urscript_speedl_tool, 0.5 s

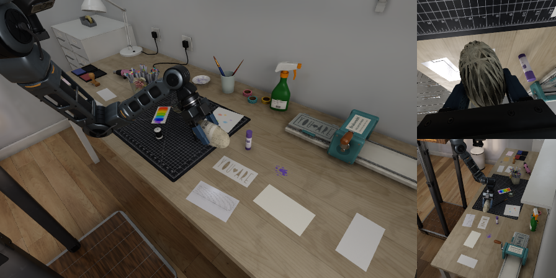R -22 516 588, 45 82 -35, 61 1 80, 60. Camera 624, -4 67 74, 100 6 0

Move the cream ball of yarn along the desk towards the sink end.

speedl(in_tool([-0.192, 0.050, 0.130, -0.03, -0.01, -0.05]), a=5)
rq_move(103)
